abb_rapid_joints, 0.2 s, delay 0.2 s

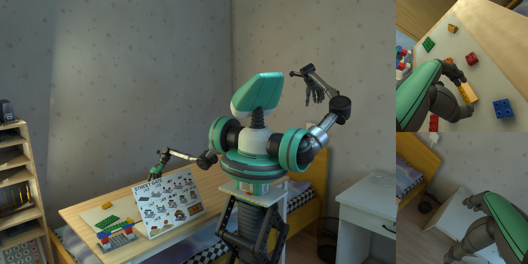R joints 121 17 -80 71 -99 96 -127, 528 -20 602, 0 0 -100, 100 0 0, 96, tips 15 -12 123, 21 106 124, 4 106 125, -13 107 122, -28 104 102. L joints 19 35 95 60 -56 -85 76, -38 770 79, 1 -1 -100, 99 -15 1, 44, tips 15 -18 124, 24 -76 125, 7 -77 125, -10 -41 66, -21 -39 59. Torso joints 371. Base. Camera -1213 -821 971, 68 68 -27, 70 -72 -4
T_ROB_R: MoveAbsJ [121.3,16.8,-79.9,70.6,-98.9,95.5,-127.3], vmax, fine, tool0;
T_ROB_R: g_MoveTo 96.0;
T_ROB_R: Set_thumb [15.0,-12.0,123.1];
T_ROB_R: Set_index [21.1,105.6,124.2];
T_ROB_R: Set_middle [4.0,106.3,125.3];
T_ROB_R: Set_ring [-12.5,106.7,121.6];
T_ROB_R: Set_little [-28.1,104.4,102.2];
T_ROB_L: MoveAbsJ [19.2,35.0,94.8,60.1,-56.1,-84.7,76.4], vmax, fine, tool0;
T_ROB_L: g_MoveTo 43.9;
T_ROB_L: Set_thumb [15.2,-17.6,124.0];
T_ROB_L: Set_index [23.9,-76.3,124.9];
T_ROB_L: Set_middle [6.7,-76.6,125.0];
T_ROB_L: Set_ring [-9.8,-40.7,66.3];
T_ROB_L: Set_little [-21.4,-39.1,59.5];
Set_torso [371.0];
Set_base [0.0,0.0,0.0];

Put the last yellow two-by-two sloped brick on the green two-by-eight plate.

T_ROB_R: MoveAbsJ [121.1,16.3,-80.1,69.5,-99.1,95.2,-127.9], vmax, fine, tool0;
T_ROB_L: MoveAbsJ [19.4,35.1,94.4,59.7,-56.3,-84.7,76.8], vmax, fine, tool0;
T_ROB_L: g_MoveTo 43.6;
T_ROB_L: Set_thumb [14.9,-17.9,124.0];
T_ROB_L: Set_index [23.8,-75.8,124.9];
T_ROB_L: Set_little [-21.7,-39.2,58.8];
Set_base [30.5,4.2,0.0];
